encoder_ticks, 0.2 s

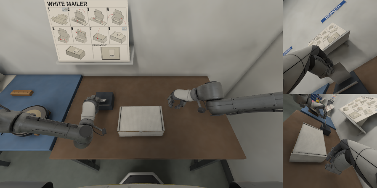R joints 61 70 -102 120 25 -15 43, 520 -189 153, 5 7 -100, 49 87 8, 10, tips 16 37 134, 25 64 135, 6 64 135, -12 65 131. L joints 46 58 -100 125 130 94 -64, 549 258 161, 81 3 -58, -58 -2 -81, 0, tips 17 -44 134, 24 -56 135, 6 -57 135, -11 -52 130. Torso joints 867. Base. Head 0 52. Camera 131 0 759, 62 0 -78, 0 -100 0
2737,2847,891,3418,2337,1873,2540,10,16,37,134,25,64,135,6,64,135,-12,65,131,2571,2713,914,3474,3523,3119,1325,0,17,-44,134,24,-56,135,6,-57,135,-11,-52,130,867,0,0,2048,2048,2634

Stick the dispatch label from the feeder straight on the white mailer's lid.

2738,2847,890,3417,2338,1874,2539,10,16,37,134,25,64,135,6,64,135,-12,64,131,2591,2703,927,3536,3539,3153,1265,0,17,-56,129,23,-50,132,6,-54,134,-12,-52,130,867,0,0,2048,2047,2634
